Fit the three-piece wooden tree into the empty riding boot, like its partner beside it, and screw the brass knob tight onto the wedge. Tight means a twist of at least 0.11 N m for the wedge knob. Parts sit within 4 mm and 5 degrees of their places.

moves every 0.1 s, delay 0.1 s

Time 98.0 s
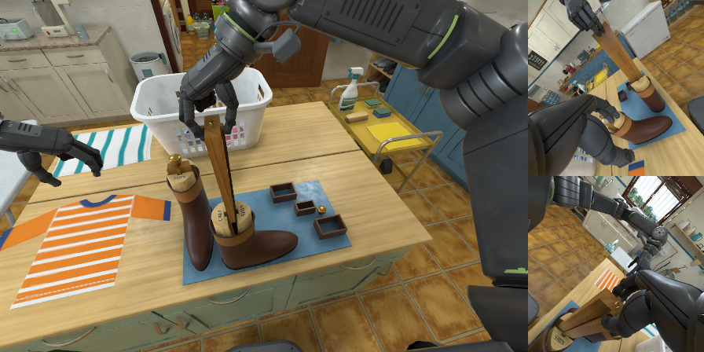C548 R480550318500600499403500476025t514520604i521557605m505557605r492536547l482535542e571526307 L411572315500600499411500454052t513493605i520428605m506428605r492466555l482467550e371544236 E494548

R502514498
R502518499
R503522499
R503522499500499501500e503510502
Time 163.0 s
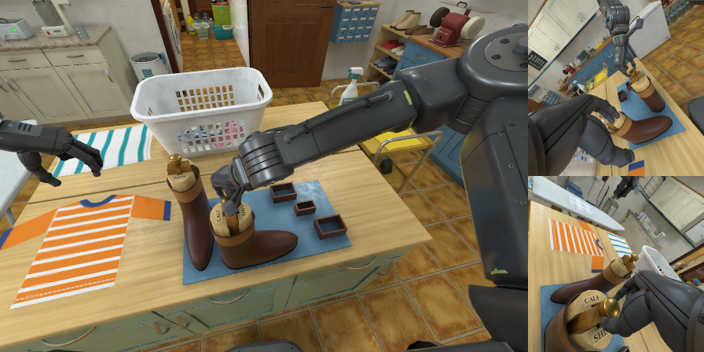C548 R480597317500600500423500563020t515517604i512562605m505537559r492535553l482534547e569527308 L411572315500600499411500454052t513493605i520428605m506428605r492466555l482467550e371543236 E494548

Rt484504500i514496500
Rt483508500i515493500
Rt490509500i509492500
Rt501512500i501489499
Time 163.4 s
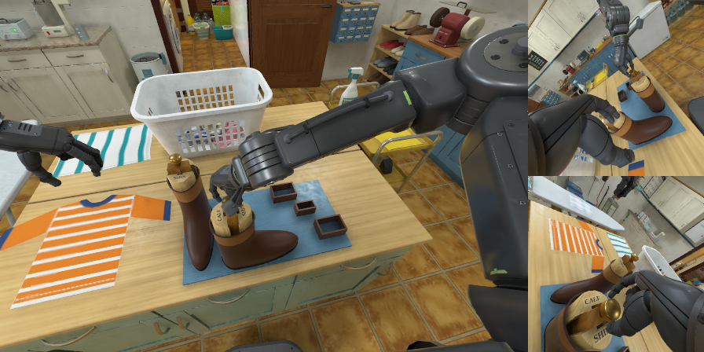C548 R480597318500600500423500563015t497520605i528558606m505537559r492535553l482534547e569527308 L411572315500600499411500454052t513493605i520428605m506428605r492466555l482467550e371543237 E494548

Rt510515499i493485497
Rt512515498i491485495
Rt514509499i492488496
Rt514509499
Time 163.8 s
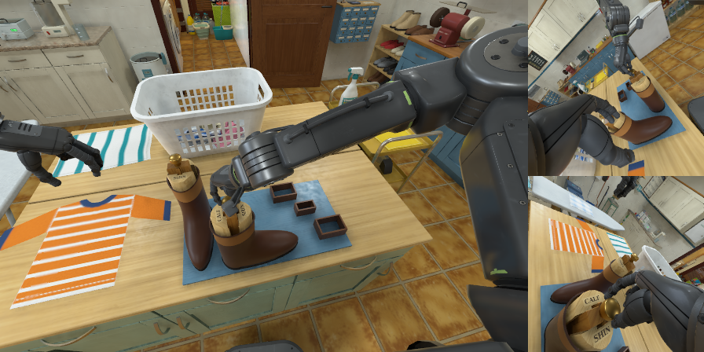C548 R480597318500600500423500563005t498527605i527552606m505537559r492535553l482534547e569527308 L411572315500600499411500454052t513493605i520428605m506428605r492466555l482467550e371543237 E494548

Rt514510498i492488495
Rt514512497
Rt514514496i492488494
Rt514515495i493487494
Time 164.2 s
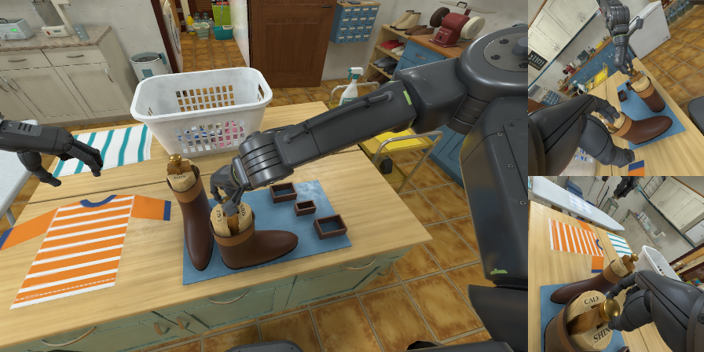C548 R480597318500600500423500563012t504522605i523555606m505537559r492535553l482534547e569527308 L411572315500600499411500454052t513493605i520428605m506428605r492466555l482467550e371543236 E494548

Ri493486495
Rt511517494
hold
Rt503499500i498502500
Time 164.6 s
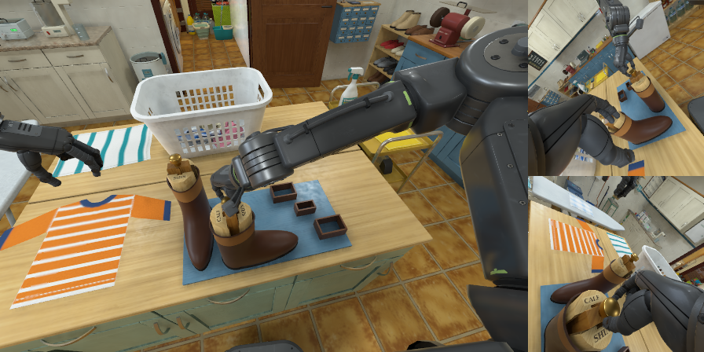C548 R480597318500600500423500563015t513520605i514558605m505537559r492535553l482534547e569527308 L411572315500600499411500454052t513493605i520428605m506428605r492466555l482467550e371543236 E494548

Rt502496500i498505500
Rt501496500i499505500
Rt494498500i505503500
Rt487502500i513499500
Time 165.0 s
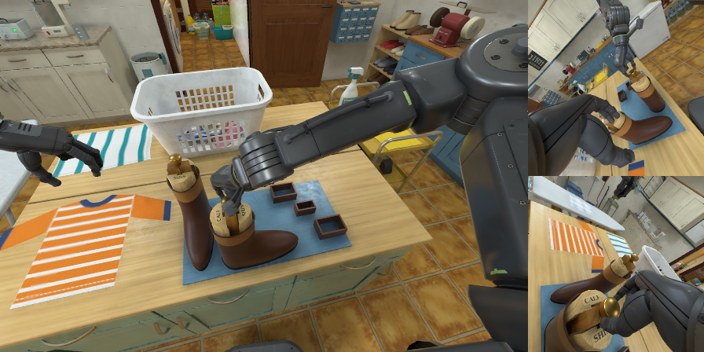C548 R480597318500600500423500563021t514516605i512562605m505537559r492535553l482534547e569527308 L411572315500600499411500454052t513493605i520428605m506428605r492466555l482467550e371543236 E494548

Rt483506500i516494500
Rt487509500i512492500
Rt496510499i503490499
Rt506514499i495487497
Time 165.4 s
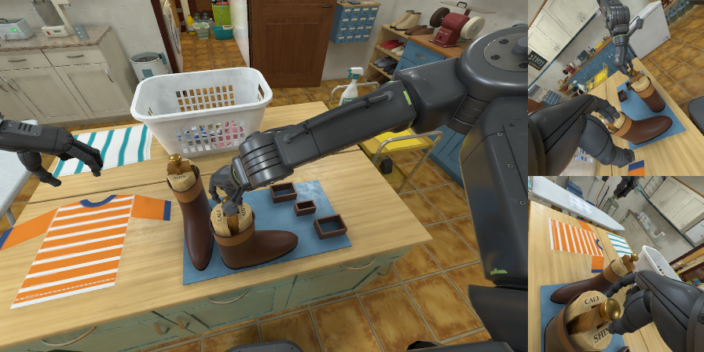C548 R480597318500600500423500563013t496522605i529556606m505537559r492535553l482534547e569527308 L411572315500600499411500454052t513493605i520428605m506428605r492466555l482467550e371543237 E494548

Rt512516498i491484495
Rt514510500i493488497
Rt514509499i493489496
Ri492488496
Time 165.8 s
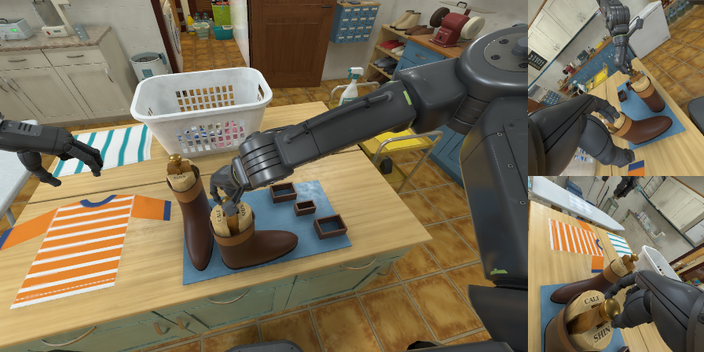C548 R480597318500600500423500563006t500526605i527552605m505537559r492535553l482534547e569527308 L411572315500600499411500454052t513493605i520428605m506428605r492466555l482467550e371543237 E494548

Rt514510498i491488495
Rt515512497
Rt516513496i492488495
Rt517514496
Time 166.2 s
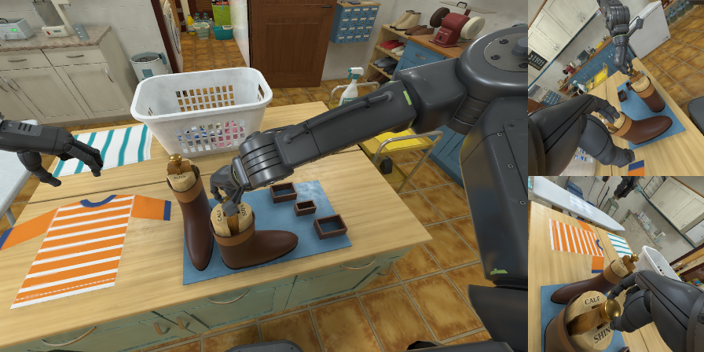C548 R480597318500600500422500563010t500523604i521555606m505537559r492535553l482534547e570527308 L411572315500600499411500454052t513493605i520428605m506428605r492466555l482467550e371543237 E494548

Rt517515496i494487495
hold
Rt511515496i498486496
Rt509507498i499494498
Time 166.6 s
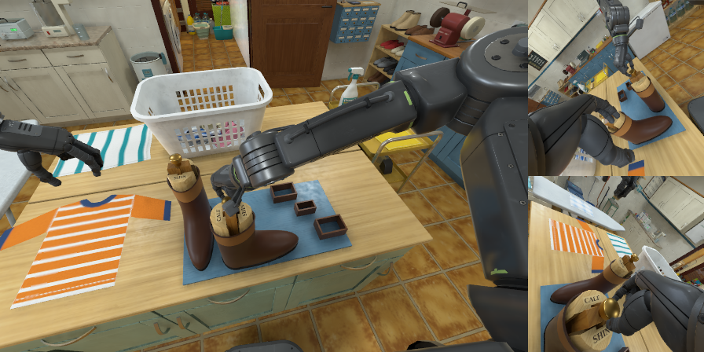C548 R480597318500600500422500563013t507522604i513556605m505537559r492535553l482534547e570527308 L412572315500600499411500454052t513493605i520428605m506428605r492466555l482467550e371543236 E494548

Rt508496500i499504500
Rt507494500i498507500
hold
Ri500503500
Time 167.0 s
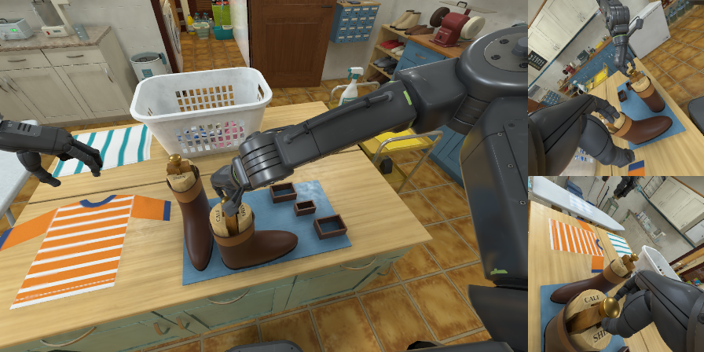C548 R480597317500600500423500563021t514517604i512562605m505537559r492535553l482534547e569527308 L411572315500600500411500454052t513493605i520428605m506428605r492466555l482467550e371543236 E494548

Rt499499500
Ri501500500
R502500499t499500500
Rt499500500m500499503r500499502l500500501
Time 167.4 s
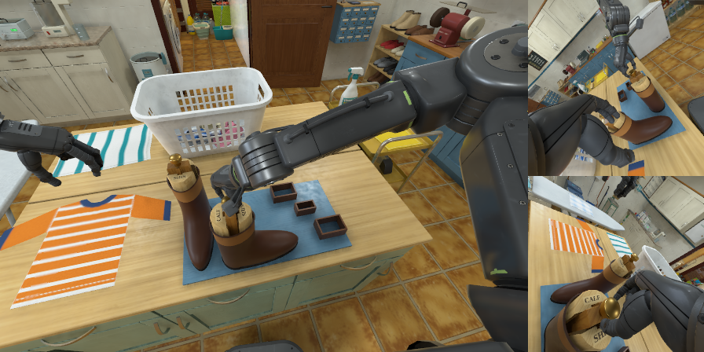C548 R480597318500600500423500563022t513516604i513563605m505537559r492535553l482534547e569527308 L411572315500600499411500454052t513493605i520428605m506428605r492466555l482467550e371543236 E494548

Rr500499503
Rl500500501
R501496499l500500501
R501493499l500500501
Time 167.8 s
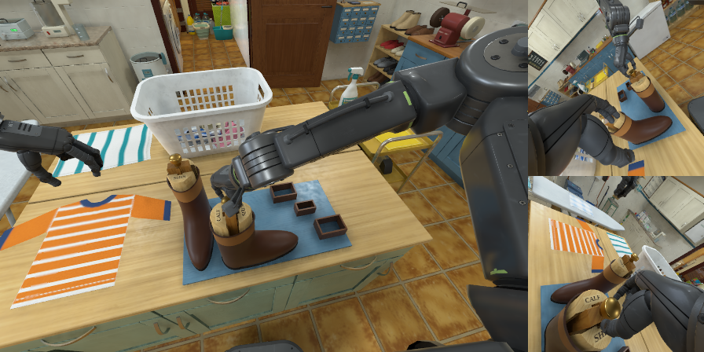C548 R480597317500600500423500563022t513516604i513563605m505536562r492534555l482534548e569527308 L411572315500600499411500454052t513493605i520428605m506428605r492466555l482467550e371543237 E494548

R500490499l500500501
R500490498
R500493498l500499501
hold
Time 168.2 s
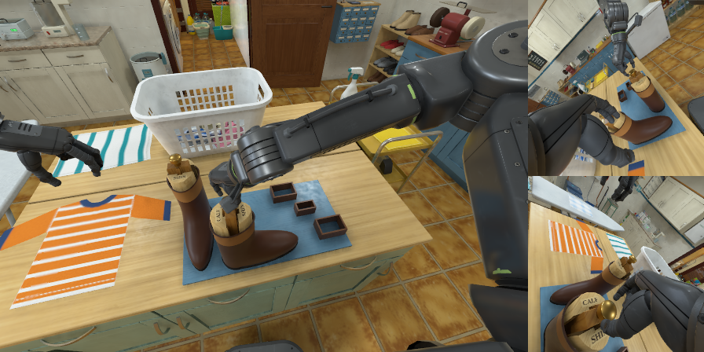C548 R480594317500600500423500563022t513516604i513563605m505536562r492534556l482533549e569525307 L411572315500600499411500454052t513493605i520428605m506428605r492466555l482467550e371543237 E494548

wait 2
Rt500499500i500501500m500500501
Rt500494501i501505501m500501508
Rt500486501i503516501m499507525
Rt500482501i504519500m499530539
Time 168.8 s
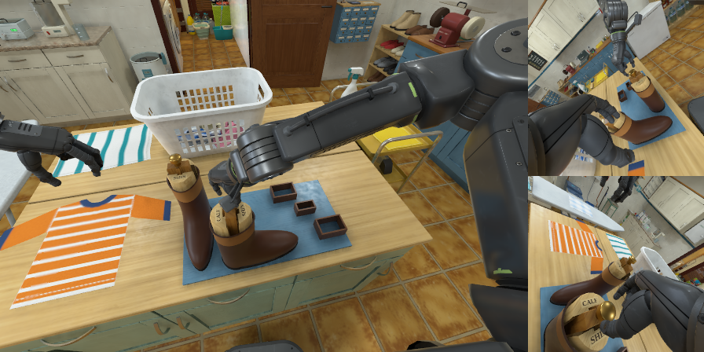C548 R479594317500600500423500563031t513510605i514570606m505537572r492534556l482533550e569525307 L411572315500600499411500454052t513493605i520428605m506428605r492466555l482467550e371543237 E494548

Rt500482499i505517499m500546533
Rt500487498i505509499m501541517
Rt500492498i503506498m501522503
Rt500496499m501513500
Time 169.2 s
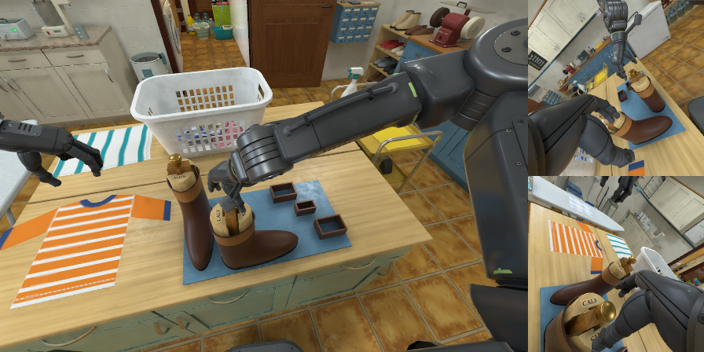C548 R479594317500600500423500563081t513491604i519587605m505582606r492534556l482533550e569525307 L411572315500600499411500454052t513493605i520428605m506428605r492466555l482467550e371543237 E494548

hold
Rt500502501i500496501m500497500
R502500499t500508501i500489501m500489499
R502501499t500512501i500485501m500489500
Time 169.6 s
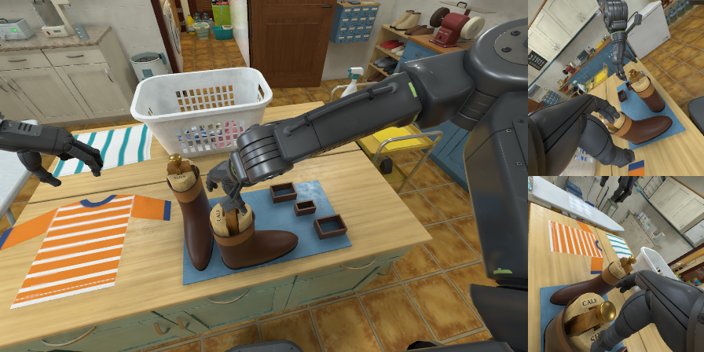C548 R479594317500600500423500563079t513492604i520584605m505583605r492534556l482533550e570525307 L411572315500600499411500454052t513493605i520428605m506428605r492466555l482467550e371543237 E494548

R502502499t500511501i500488500m500489500
R501503499i500488500m500488500
R501503499t500504499i500490500m500488500
R501503499t500503498i500495500m500495500
